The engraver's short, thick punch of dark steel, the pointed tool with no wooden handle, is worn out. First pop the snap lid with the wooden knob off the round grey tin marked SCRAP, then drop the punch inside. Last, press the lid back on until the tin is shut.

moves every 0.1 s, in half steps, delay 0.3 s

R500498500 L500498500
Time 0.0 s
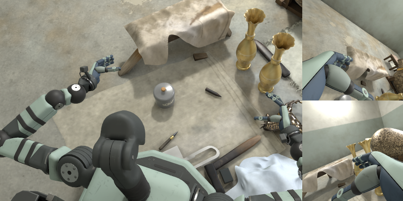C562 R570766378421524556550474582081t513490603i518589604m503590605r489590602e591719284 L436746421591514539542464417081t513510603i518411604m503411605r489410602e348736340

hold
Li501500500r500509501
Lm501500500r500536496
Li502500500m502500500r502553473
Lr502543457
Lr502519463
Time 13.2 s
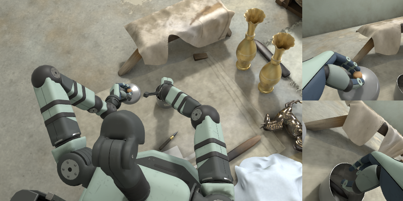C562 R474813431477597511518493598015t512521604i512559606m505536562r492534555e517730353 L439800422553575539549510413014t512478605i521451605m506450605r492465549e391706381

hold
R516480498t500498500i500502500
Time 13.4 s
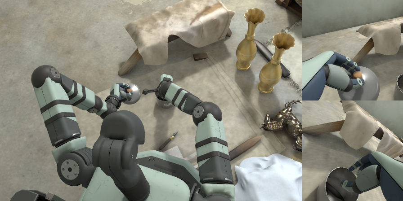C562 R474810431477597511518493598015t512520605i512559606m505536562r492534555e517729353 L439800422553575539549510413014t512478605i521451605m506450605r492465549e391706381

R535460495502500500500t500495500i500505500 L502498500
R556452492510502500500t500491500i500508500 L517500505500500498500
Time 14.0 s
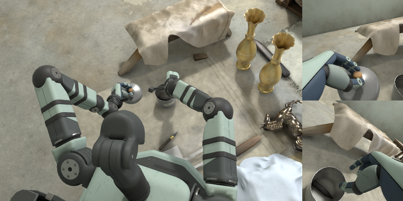C562 R486801430478596518520486597028t512512605i512567606m505536562r492534555e529720351 L443801423555574539549509413014t512478605i521451605m506450605r492465549e392708382

R589472489532506501500 L558508515499500494500
R578476490528506502500 L543506511499500496500
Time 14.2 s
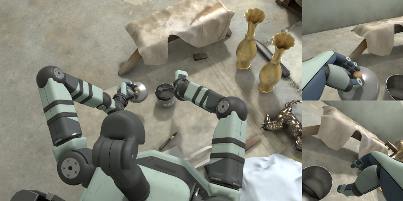C562 R495798429478593529522476595034t512508605i512571606m505536562r492534555e539718349 L451802425556573538549507413014t512478605i521451605m506450605r492465549e395712384

R566480492522506501500 L527502506498500498500
R546486493516504500500 L514500502
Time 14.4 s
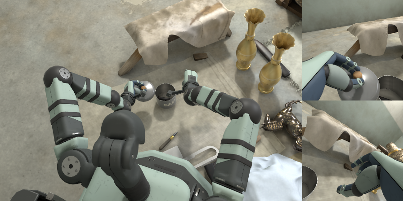C562 R507794428479588543525463589034t512507605i512572606m505536562r492534555e547716346 L458803427558572537549505413014t512478605i521451605m506450605r492465549e398715386

R529492496512502500500
R514496498
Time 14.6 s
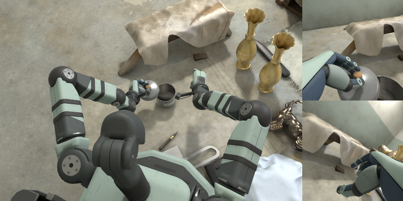C562 R514792428479584550527456586035t512507605i512572606m505536562r492534555e551715343 L461804427559572537549504413014t512478605i521451605m506450605r492465549e400717387

Lt502494499i499503499r500500501
hold
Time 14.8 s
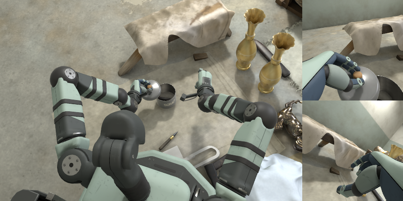C562 R516791428480582553527453584035t512507605i512572606m505536562r492534555e553714342 L461804427559572537549504413014t512478605i521451605m506450605r492465549e401717387

hold
hold
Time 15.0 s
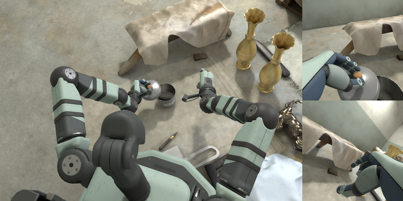C562 R517791428480582553527453584035t512507605i512572606m505536562r492534555e553714342 L461804427559572537549504413015t513478605i520451605m506450605r492465550e401717387

hold
hold
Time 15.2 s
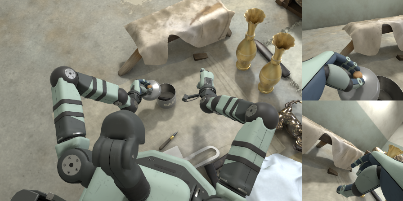C562 R517791428480582553527453584035t512507605i512572606m505536562r492534555e553714342 L461804427559572537549504413015t513478605i520451605m506450605r492465550e401717387

R498498500
hold
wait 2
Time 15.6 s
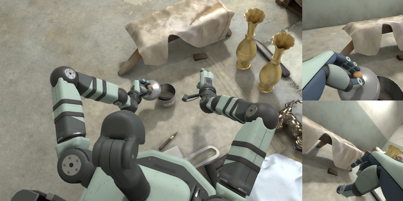C562 R517791428480582553527453584035t512507605i512572606m505536562r492534555e553714342 L461804427559572537549504413015t513478605i520451605m506450605r492465550e401717387

L520500501
L540502504502500498500
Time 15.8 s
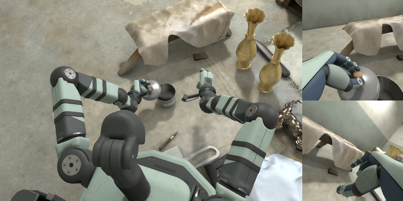C562 R516791428480582553527453584035t512507605i512572606m505536562r492534555e553714342 L461804427559572537549504413015t513478605i520451605m506450605r492465550e401717387

R500500500 L552504504
L554504504502500500500
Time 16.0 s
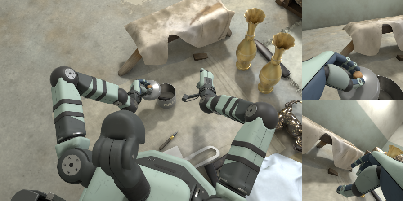C562 R516791428480582553527453584035t512507605i512572606m505536562r492534555e553714342 L464804428559572537549504413015t513478605i520451605m506450605r492465550e402718387

L552506504502500500500
L544508503
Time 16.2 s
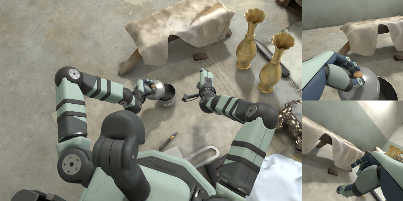C562 R516791428480582553527453584035t512507605i512572606m505536562r492534555e553714342 L468805428559571537549504413015t513478605i520451605m506450605r492465550e406721388

L528514502
L510518500
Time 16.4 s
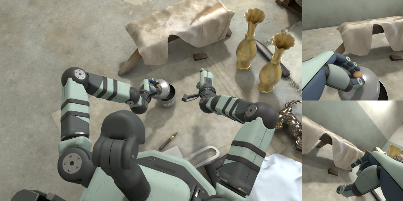C562 R516791428480582553527453584035t512507605i512572606m505536562r492534555e553714342 L474805429559571538549505413015t513478605i520451605m506450605r492465550e410724389

L502518500502500500500
L500516500
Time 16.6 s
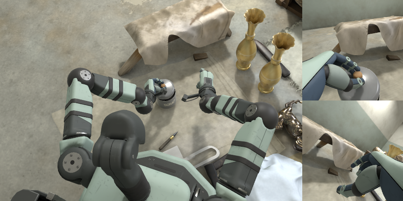C562 R516791428480582553527453584035t512507605i512572606m505536562r492534555e553714342 L477807429559571538549505413015t513478605i520451605m506450605r492465550e414726390

L500516500
L500516500
